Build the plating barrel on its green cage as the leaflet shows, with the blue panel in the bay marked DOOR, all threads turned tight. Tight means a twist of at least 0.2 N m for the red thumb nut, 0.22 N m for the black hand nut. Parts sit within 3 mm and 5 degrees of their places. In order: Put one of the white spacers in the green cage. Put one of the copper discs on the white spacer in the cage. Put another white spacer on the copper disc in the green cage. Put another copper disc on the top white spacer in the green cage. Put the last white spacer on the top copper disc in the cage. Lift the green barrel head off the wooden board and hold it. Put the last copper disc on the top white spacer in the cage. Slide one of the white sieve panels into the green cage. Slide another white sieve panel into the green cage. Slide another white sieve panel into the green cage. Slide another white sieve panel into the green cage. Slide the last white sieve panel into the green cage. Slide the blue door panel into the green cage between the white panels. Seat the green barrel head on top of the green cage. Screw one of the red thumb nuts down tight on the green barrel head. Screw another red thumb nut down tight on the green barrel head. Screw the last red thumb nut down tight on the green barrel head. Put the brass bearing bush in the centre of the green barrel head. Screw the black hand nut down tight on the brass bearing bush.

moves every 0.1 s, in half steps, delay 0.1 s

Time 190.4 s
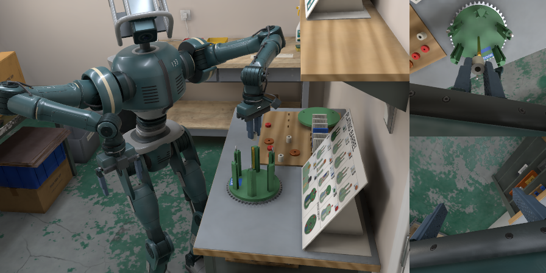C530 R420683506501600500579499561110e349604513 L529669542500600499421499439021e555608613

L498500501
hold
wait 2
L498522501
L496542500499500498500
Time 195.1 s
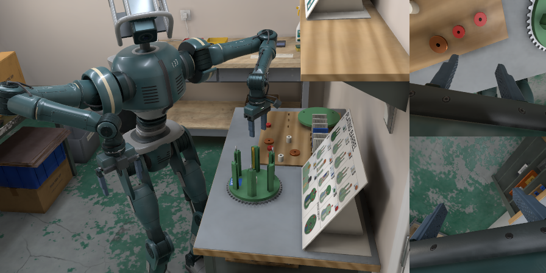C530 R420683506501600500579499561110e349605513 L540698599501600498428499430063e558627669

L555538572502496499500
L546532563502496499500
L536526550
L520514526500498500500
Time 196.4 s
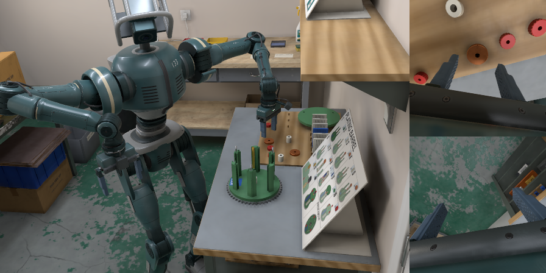C530 R420683506501600500579499561110e349605513 L553712616501600499431500428063e547634687

L500538500
L500532500
L500520500
hold
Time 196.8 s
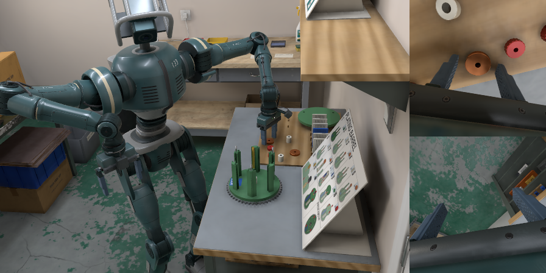C530 R420683506501600500579499561110e349605513 L553720616501600499431500428063e549633684

hold
L500500500500500500460
L500500500500500500460
L500500500500500500460
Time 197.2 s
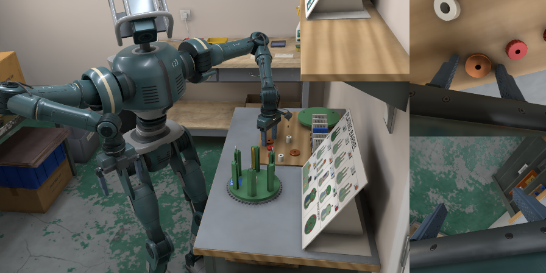C530 R420683506501600500579499561110e349605513 L553721616501600499431500428060e550633684

L500500500500500500460
L500500500500500500460
L500500500500500500490
L500500500500500500490
L500500500500500500490
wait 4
L497470493
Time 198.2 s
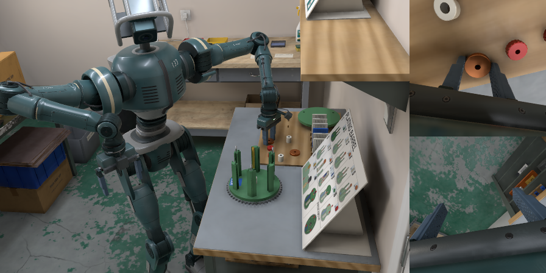C530 R420683506501600500579499561110e349605513 L553721616501600499431500428041e550633684

L494442481
R498500501 L486434458
L478440433
L473446420
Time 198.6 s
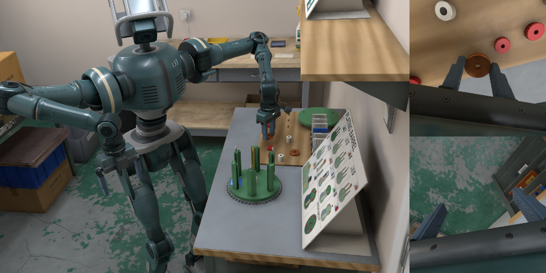C530 R420683506501600500579499561110e349605513 L551711611501600499431500427041e550633683

L471448417
L472448414
L471448412
L470448415
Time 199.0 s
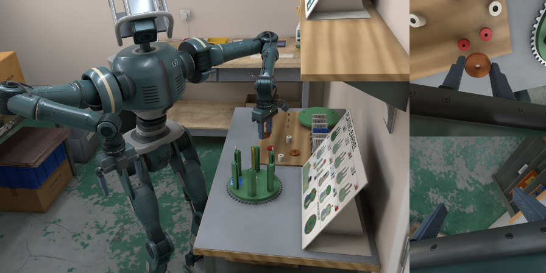C530 R420683506501600500579499561110e349605513 L545699593501600500431500428041e559628665

L470448415
L471448412
L472450414
L470448415e494464414
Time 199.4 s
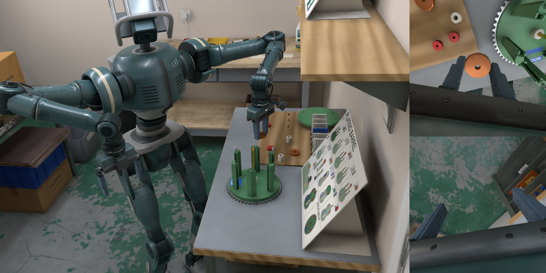C530 R420683506501600500579499561110e349605513 L539688574501600500431500428041e563622644

L471448417
R500500500 L472446414
L473448416
L476458428
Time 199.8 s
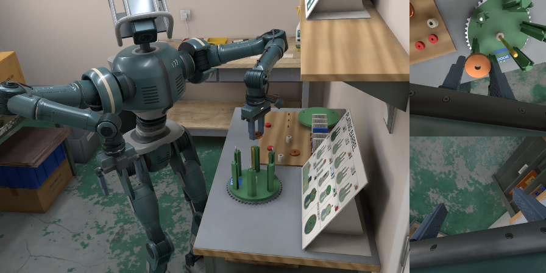C530 R420683506501600500579499561110e349605513 L532676555500600500431500428041e560615624

L480466443
L489480468
L498494490
hold
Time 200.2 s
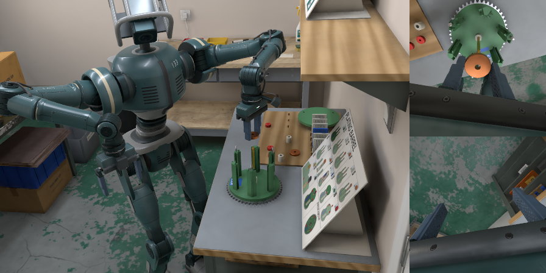C530 R420683506501600500579499561110e349605513 L528669542500600500431500428041e556612612

hold
L500526500
L500550500e503516497
L500550500
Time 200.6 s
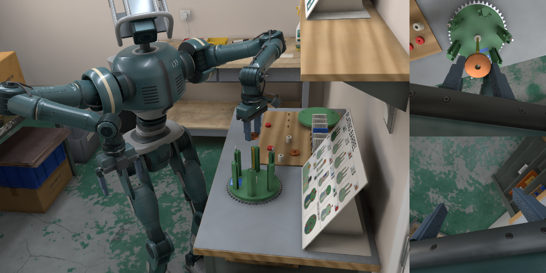C530 R420683506501600500579499561110e349605513 L528671542500600499431500428041e556613612

L498536501
L498526501
L500520500
L500510500
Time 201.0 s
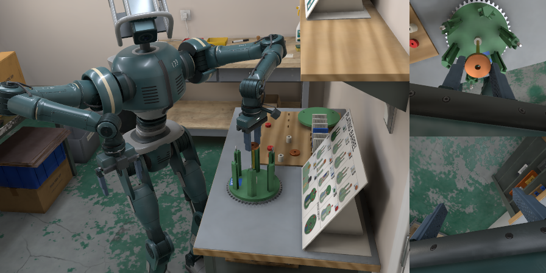C530 R420683506501600500579499561110e349605513 L528680542500600499431500428041e556616611

hold
hold
hold
L500524500
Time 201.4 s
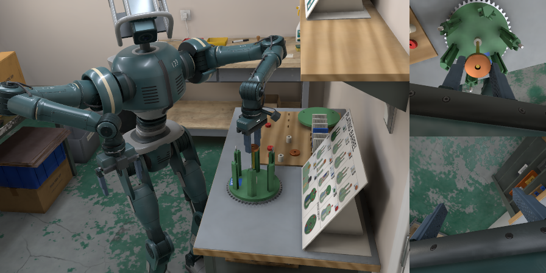C530 R420683506501600500579499561110e349605513 L528681542500600499431500428041e556617611

L500548500
L500560500
L500560500e502526495
L500558500e499520492
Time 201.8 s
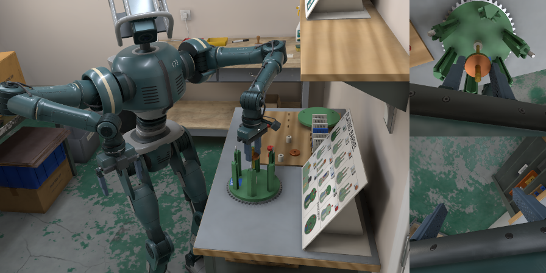C530 R420683506501600500579499561110e349605513 L528692542500600499431500428041e557621610

L500550500
L498530501
hold
hold
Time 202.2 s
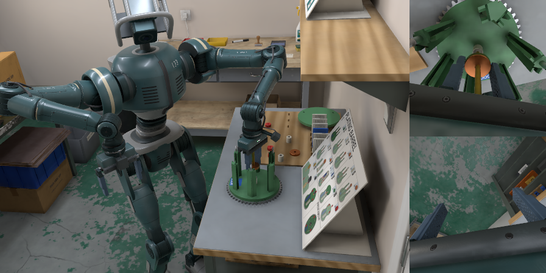C530 R420683506501600500579499561110e349605513 L528700542500600499431500428041e557625609

L500498500501500502500
hold
hold
L500500500500500500510
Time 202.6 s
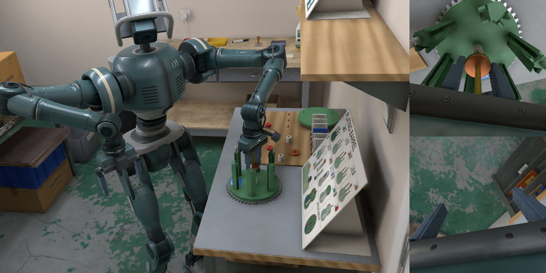C530 R420683506501600500579499561110e349605513 L528700542500600499431499428041e557626609

hold
hold
hold
L500494500
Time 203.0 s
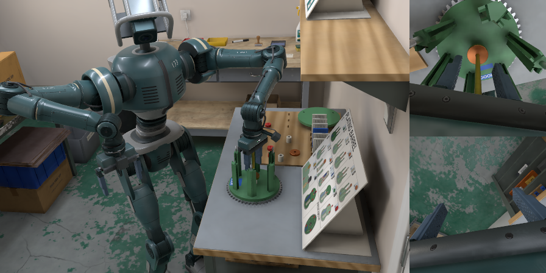C530 R420683506501600500579499561110e349605513 L528700542500600499431499428051e557626609

L500470500
L500440500
L501418502
L505410507500500500491
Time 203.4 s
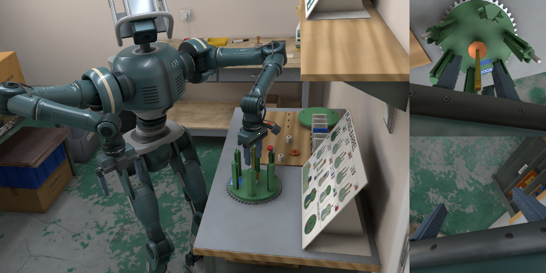C530 R420683506501600500579499561110e349605513 L528691542500600499431499428051e557623610

L523424527500498500500e508462538
L543448551500496500500e516472563
L556482565500496500500
L559512568502496499500
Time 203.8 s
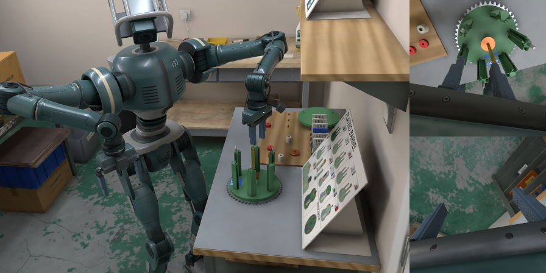C530 R420683506501600500579499561110e349605513 L534677550500600499432499426042e559615619

L556538565502496499500
L552556560500494500500
L548568556500494500500
L544570553
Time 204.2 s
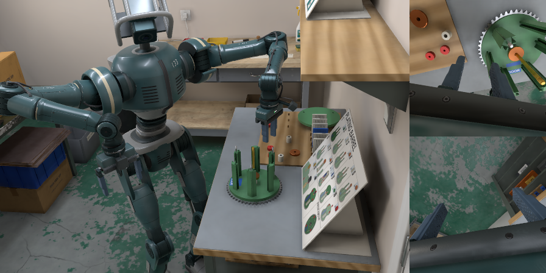C530 R420683506501600500579499561110e349605513 L546686564500600499435499424042e562620636

L543570551502496499500e501524549
L543570551e499520544
L538558543500496500500
L529546533
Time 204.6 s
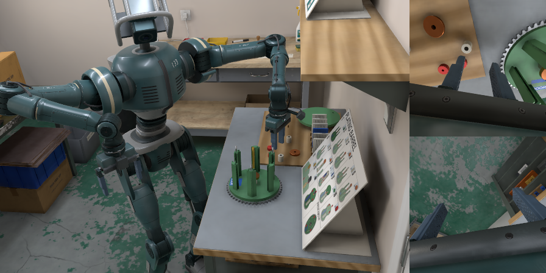C530 R420683506501600500579499561110e349605513 L556702575500600500437500422042e563626647

L517526519
hold
L500500500
hold
L500504500
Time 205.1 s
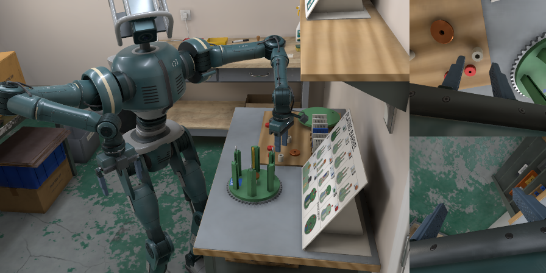C530 R420683506501600500579499561110e349605513 L559706579500600499438500422042e563629651

L500526500
L498548501
L501554502
L501548502499500498500
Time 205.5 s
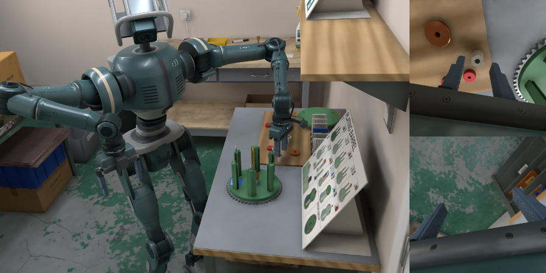C530 R420683506501600500579499561110e349605513 L559713579500600500438500422042e563631649

L500526500
hold
hold
L500500500500500500460
L500500500500500500460
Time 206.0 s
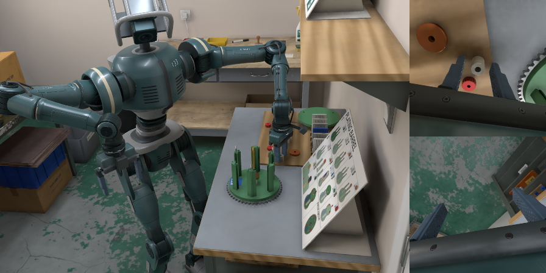C530 R420683506501600500579499561110e349605513 L559718579501600499438500422042e563633648

L500500500500500500460
L500500500500500500466
hold
hold
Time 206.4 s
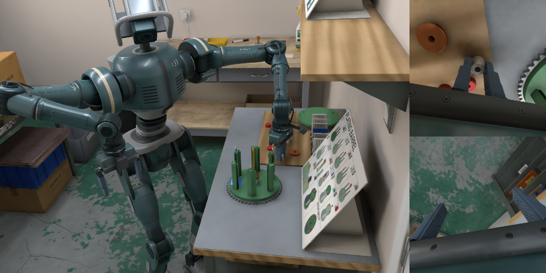C530 R420683506501600500579499561110e349605513 L559718579501600499438500422021e563633648

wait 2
L497470497
Re498500501 L492440491e500474504
L478426474
L466426460
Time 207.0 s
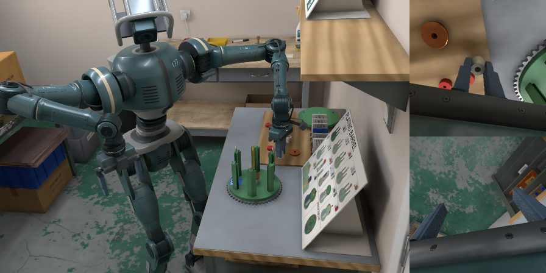C530 R420683506501600500579499561110e349605513 L558712578501600499438500422021e563631649

L459426450
L456426447
L452430444
L451434441e494464440
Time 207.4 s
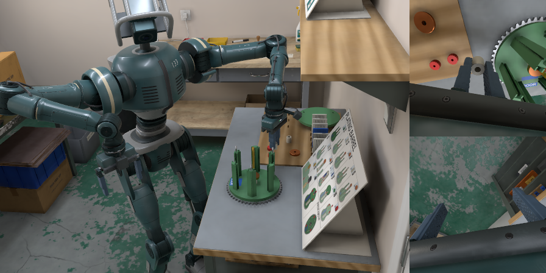C530 R420683506501600500579499561110e349605513 L550695568501600499438500422021e563625640

L451438441
L448436440
L447438438
L448442440
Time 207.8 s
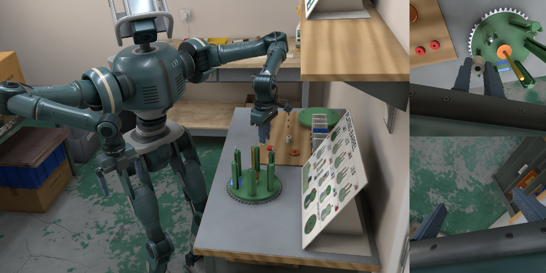C530 R420683506501600500579499561110e349605513 L537679553501600500438500422021e560616622

L456450447
L465460458e479474455
L479478476
hold
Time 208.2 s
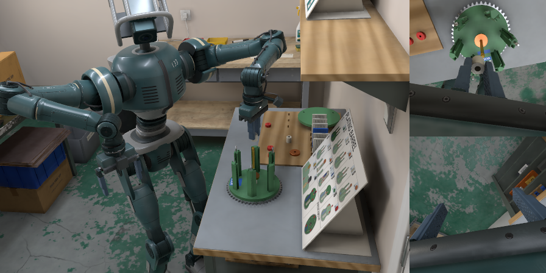C530 R420683506501600500579499561110e349604513 L528669543501600500438500422021e556612613

hold
hold
L502522499
L502542499
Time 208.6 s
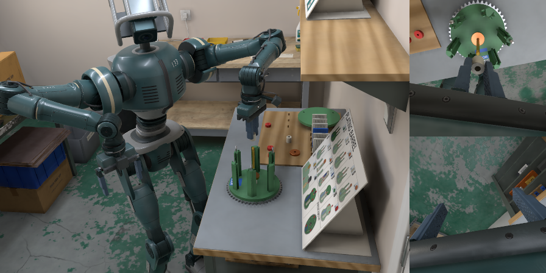C530 R420683506501600500579499561110e349604513 L528669542500600499438500422021e556611612

L502540499
L502528499
L500520500
L500516500
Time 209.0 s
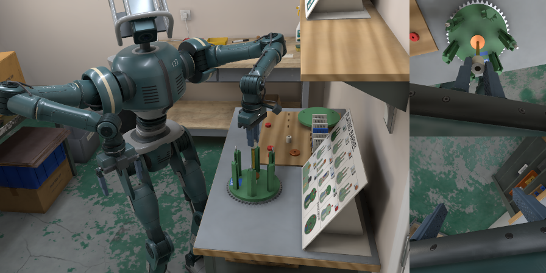C530 R420683506501600500579499561110e349604513 L528676542500600499438500422021e556615611

L500510500
hold
hold
hold
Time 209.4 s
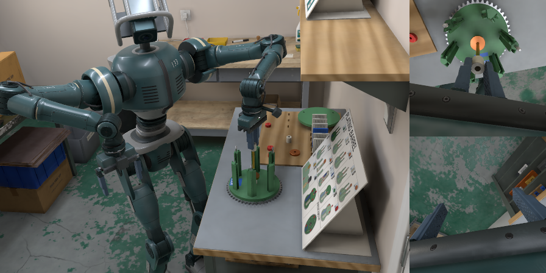C530 R420683506501600500579499561110e349604513 L528679542501600499438500422021e556616611

L500526500
L500554500
L500568500e501526493
L500570500e501526493
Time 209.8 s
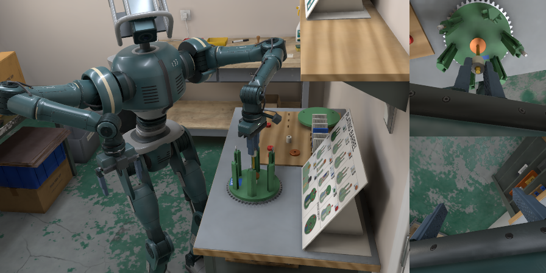C530 R420683506501600500579499561110e349604513 L528686542500600500438500422021e557619611

Re500504500 L500566500e501528491
L500558500
L500532500
hold
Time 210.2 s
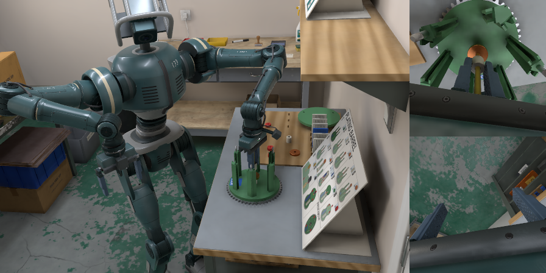C530 R420683506501600500579499561110e349605513 L528700542500600500438500422021e557625609

L500500500
hold
L500500500500500500511
hold
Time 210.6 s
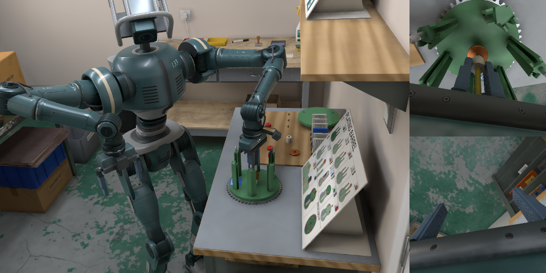C530 R420683506501600500579499561110e349605513 L528700542501600499438500422021e557626609

hold
hold
L502496499
L502470499
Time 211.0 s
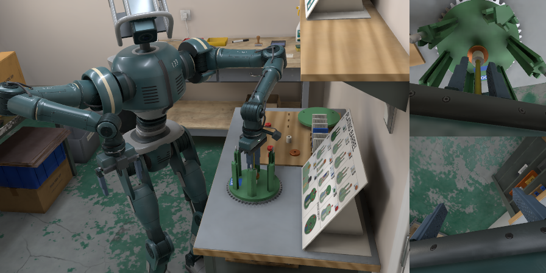C530 R420683506501600500579499561110e349605513 L528700542501600499438500422032e557625609

L500440500
L500418500
L504410505500500500531e500456515
L521420524500498500500e507458536
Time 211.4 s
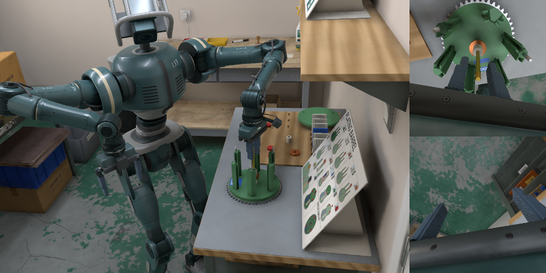C530 R420683506501600500579499561110e349605513 L528686542501600499438500422032e557621611

L542436543
L557452558500496500500
L562468565
L565492566503496501500
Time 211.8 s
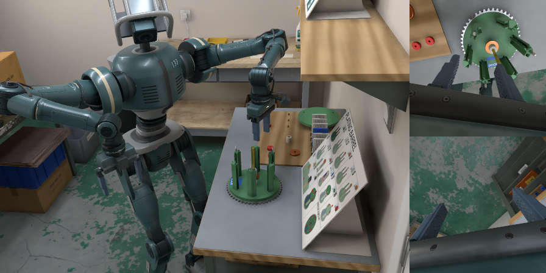C530 R420683506501600500579499561110e349605513 L538673552501600498440499420063e560614622

L564516564
L562540563502496499500e507520569
L558554560
L553560553500498500500
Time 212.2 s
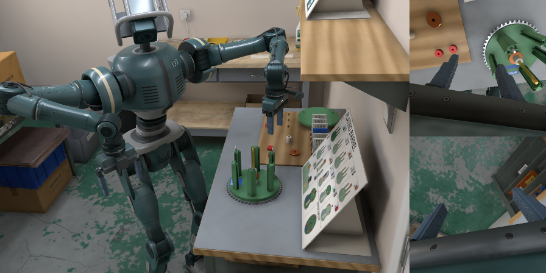C530 R420683506501600500579499561110e349605513 L552678567501600499442500419063e562618639

L552564552500496500500
L552566552500496500500
L552566552500496500500
L550566551
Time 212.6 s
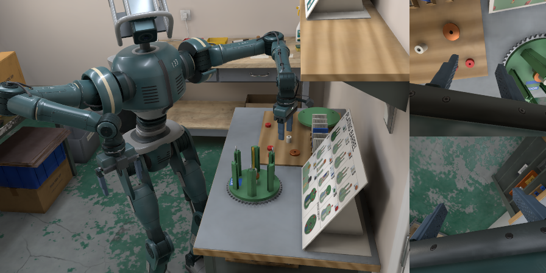C530 R420683506501600500579499561110e349605513 L564692578500600499444500417063e562625651

L550564551500498500500
L542554543500498500500
L534542533e494508518
L519524518499498498500e498502510
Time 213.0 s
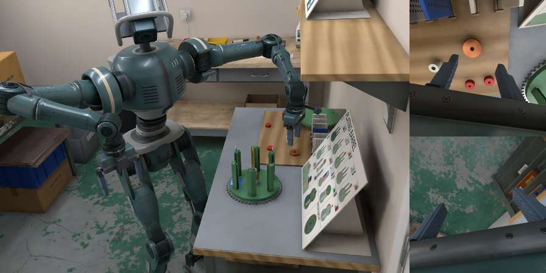C530 R420683506501600500579499561110e349605513 L574705588500600499445499416063e561630659

Le499498503
hold
L500500500
L500504500
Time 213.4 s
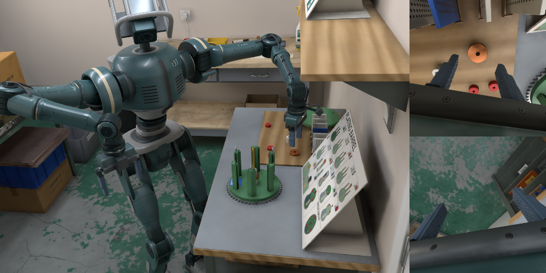C530 R420683506501600500579499561110e349605513 L575707590501600499446499416063e561630660

L500522500
L498540501
L498544501
L500540500
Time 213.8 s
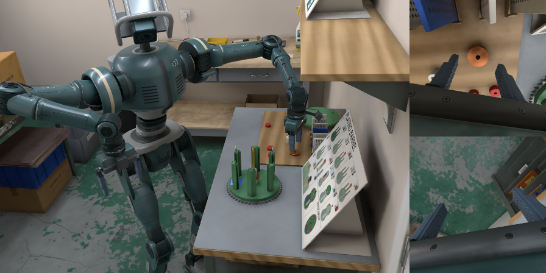C530 R420683506501600500579499561110e349605513 L575713590501600499446500416063e561631659

L500538500500500500500
L500532500
L500520500
hold
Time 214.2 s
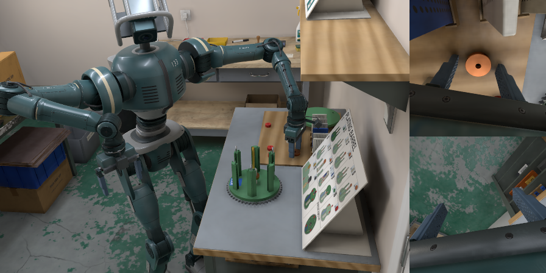C530 R420683506501600500579499561110e349605513 L575721590500600499446500416063e561633657

hold
L500500500500500500460
L500500500500500500460
L500500500500500500460
L500500500500500500460
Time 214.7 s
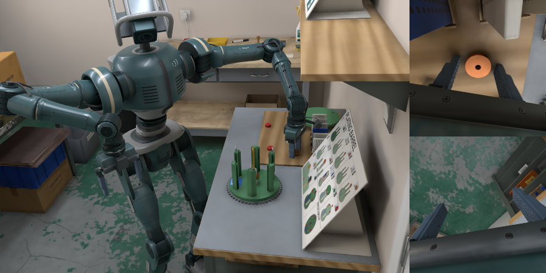C530 R420683506501600500579499561110e349605513 L575721590501600499446500416053e561634657

L500500500500500500460
L500500500500500500490
L500500500500500500490
L500500500500500500490
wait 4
L495470493
